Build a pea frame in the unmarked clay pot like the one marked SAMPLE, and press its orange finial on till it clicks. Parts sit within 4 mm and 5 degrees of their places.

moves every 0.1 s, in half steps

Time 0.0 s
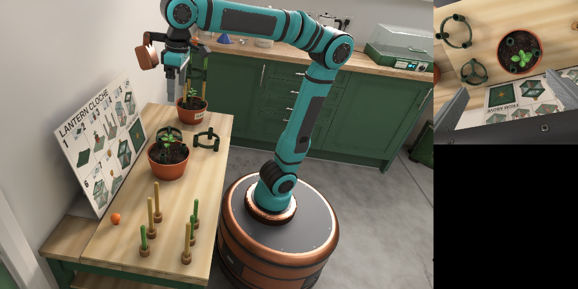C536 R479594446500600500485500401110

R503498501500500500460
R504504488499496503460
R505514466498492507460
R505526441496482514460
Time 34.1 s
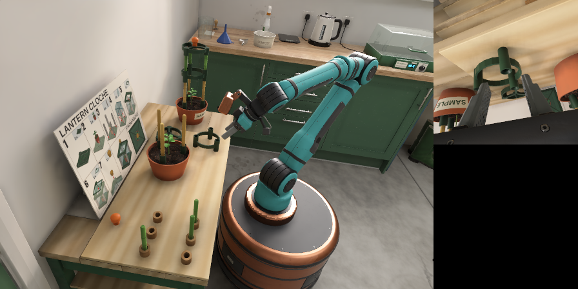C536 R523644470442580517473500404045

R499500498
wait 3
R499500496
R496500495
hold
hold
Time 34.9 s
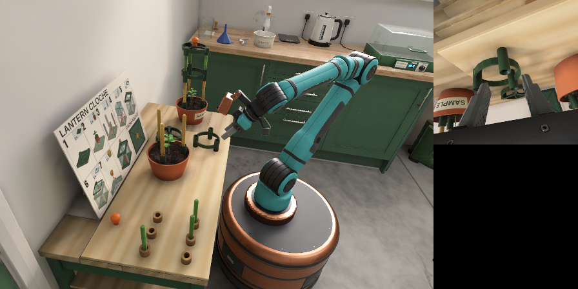C536 R522644469442580517473500404045

hold
hold
R491514503
R479530507500502500500
R467546509
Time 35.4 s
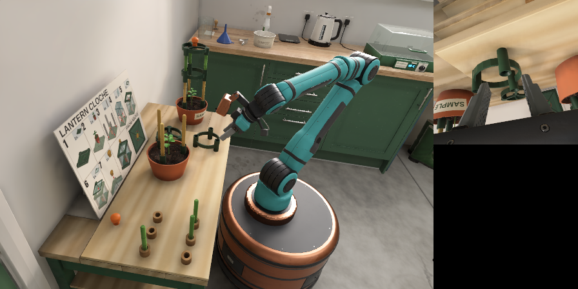C536 R521646470442580517472500404045

R463552509
R465548508
R471538508
R480526505
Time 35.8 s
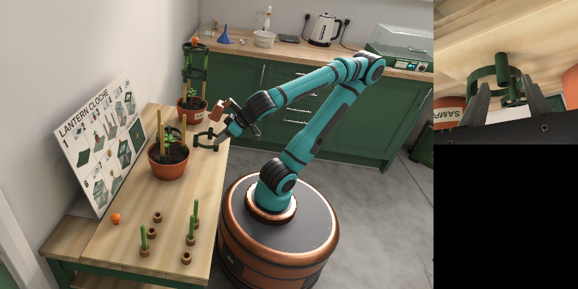C536 R515654472442580517472500404045

R487518505
hold
hold
hold
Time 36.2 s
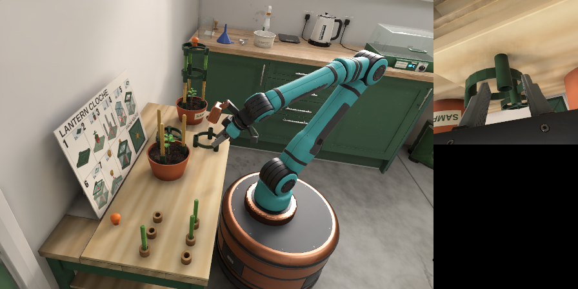C536 R514655472442580517472500404045

R499500498
R499500498500500500460
R499500498499500498460
R499500498500500500460
R499498498500500500476
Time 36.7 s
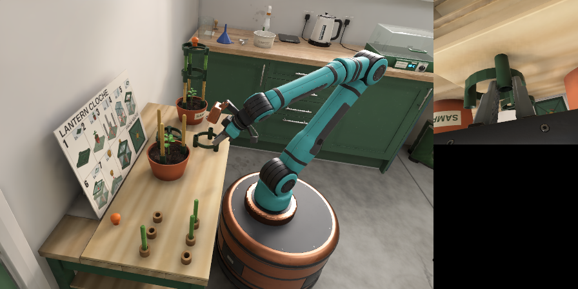C536 R514656472442580517472500404020

hold
hold
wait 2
R502478499500498500500
R501452497500494500500
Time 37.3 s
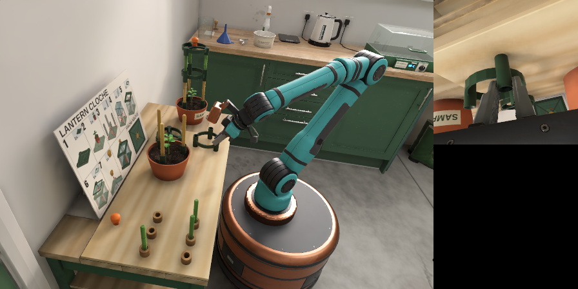C536 R514654472442580517472500404020

R499416496500486500500
R495388493500476500500
R490366489500466500500
R487356486500458500500
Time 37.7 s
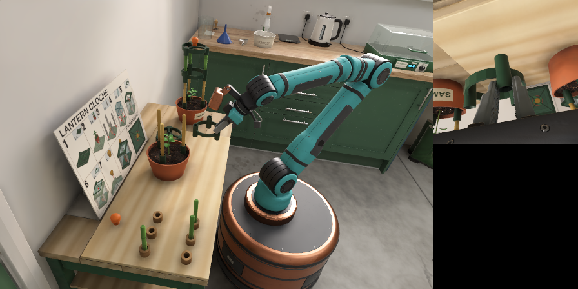C536 R513638471441580509484500401020

R480356479501452502500
R476360474501450502500
R469366471501448502500
R462372464500448500500
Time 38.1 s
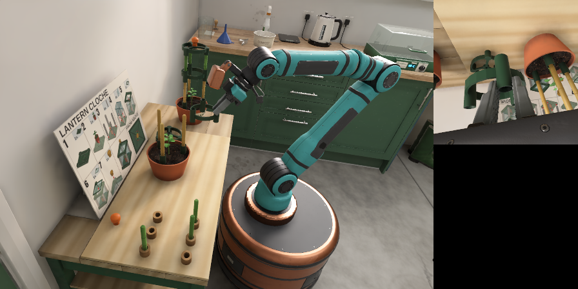C536 R510617467441580494511500401020

R453378457498448501500
R444386449498448501500
R434398438499448503500
R424410427501448502500
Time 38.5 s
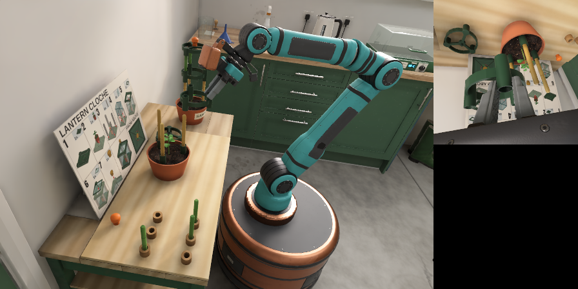C536 R502600460445580478537500407020

R416428410501448502500
R411448402500452500500
R419476401498458501500
R431498410498466501500
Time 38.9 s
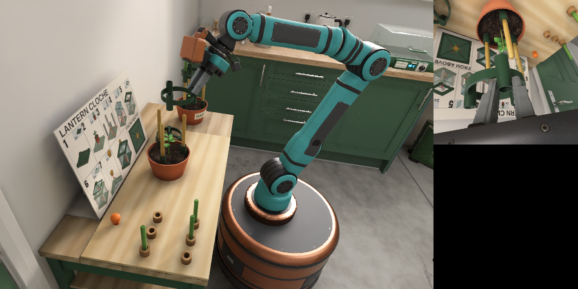C536 R488592445452580465559500419020

R453520432498476501500
R474530456498484501500
R490526478
R499516492
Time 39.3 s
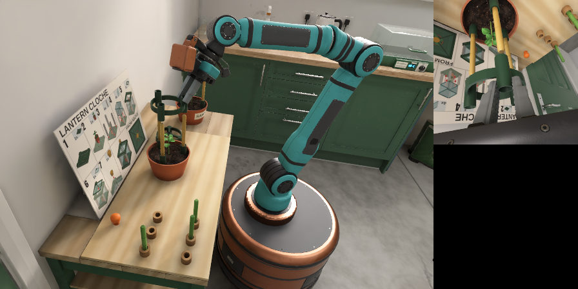C536 R484596438455580460566500425020

hold
hold
hold
R502498499
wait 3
R504496501
hold
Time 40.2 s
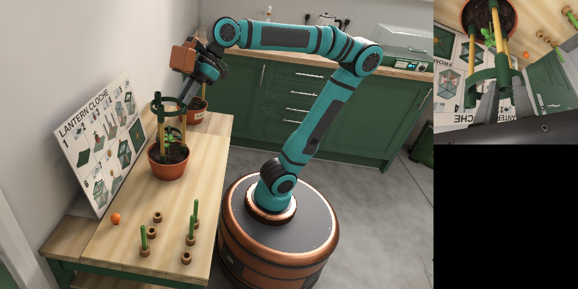C536 R484597438455580460566500425020

hold
R504498501
R504502501501498502500
R504506501
R504510501
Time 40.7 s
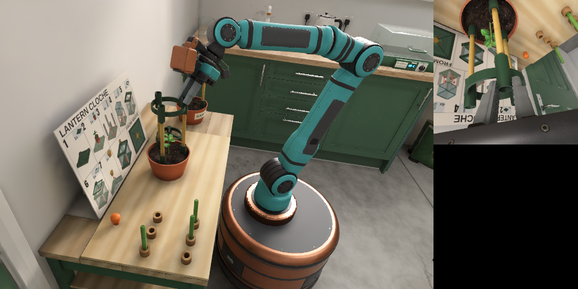C536 R484597438455580460567500426020

R504512501
R504514499
R502514499
R502516499
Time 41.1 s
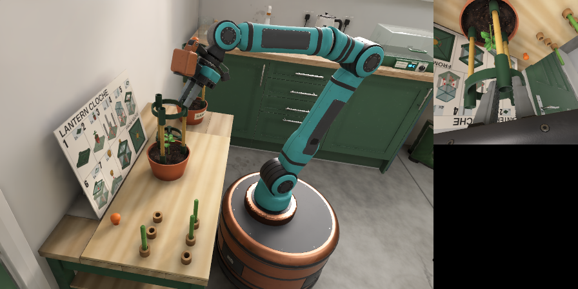C536 R484599438455580460567500426020

R502514499
R502514499
R503514501
R503514501
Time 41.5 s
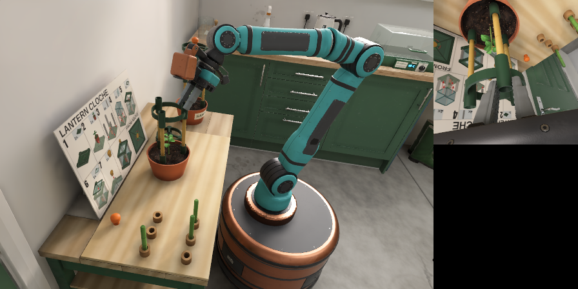C536 R484602438455580460567500426020

R503514501
R502514499
R502512499
R502508499
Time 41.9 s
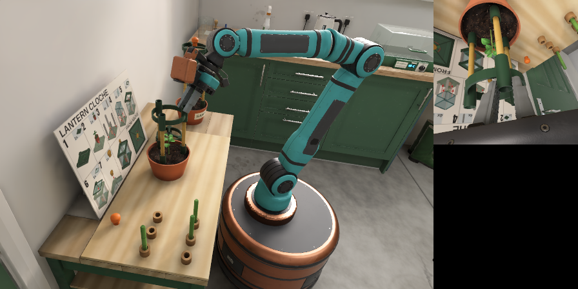C536 R484604438455580460567500426020

hold
hold
R502500499500500500521
hold
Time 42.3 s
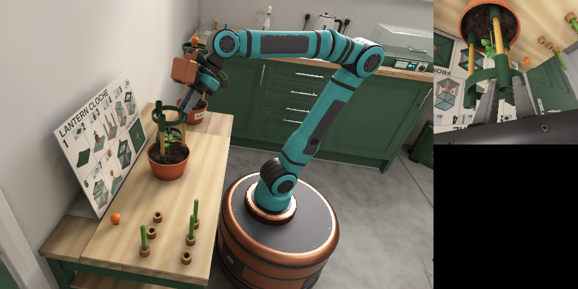C536 R484605438455580460567500426030

hold
hold
R505492502
R515476512
R526460519
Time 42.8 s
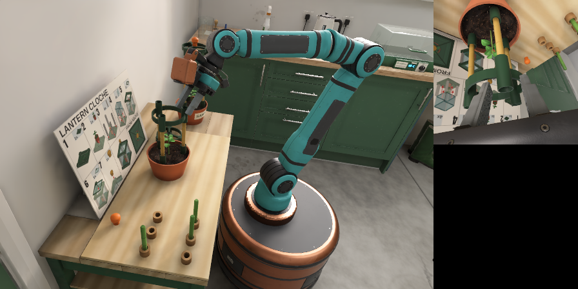C536 R485604438455580460567500426041

R534452518
R541458507
R549476483500498500500
R558498453498496501495
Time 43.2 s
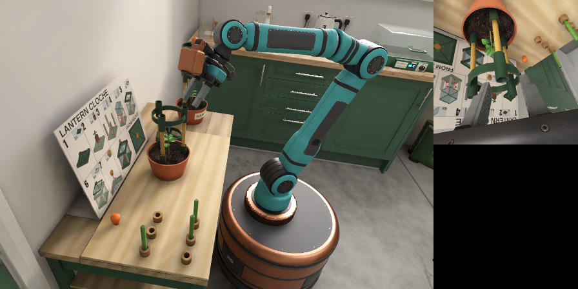C536 R490598440455580460567500426041

R563522419498494501500
R565542393499492503500
R561558377499492503500
R554568369499490503500
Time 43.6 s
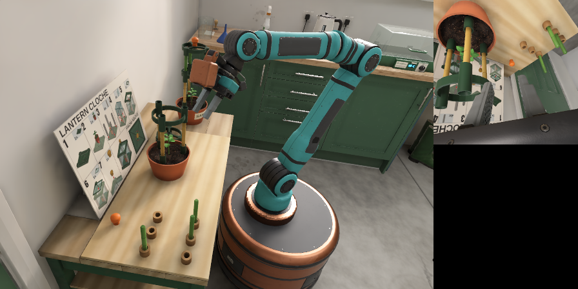C536 R499603426455579458569501428036

R546576364496490501500
R537580362496488501500
R529582363496490501500
R521586366498490501500
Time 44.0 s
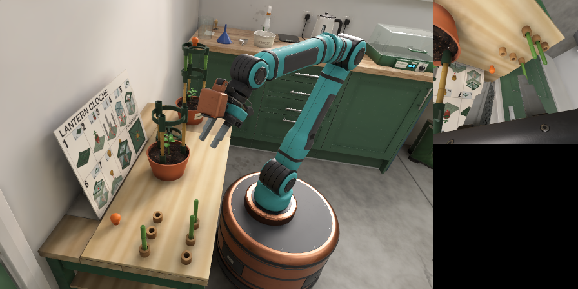C536 R505615406457578455573501432036

R512588369498490501500
R505586380
R496576404498492501500
R491560431
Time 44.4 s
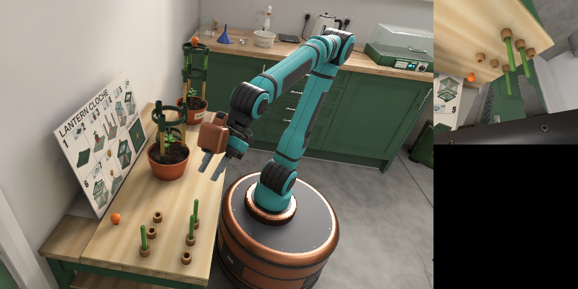C536 R506628387459578453576501435036

R493538460
R496518482
hold
R502500499498500501500
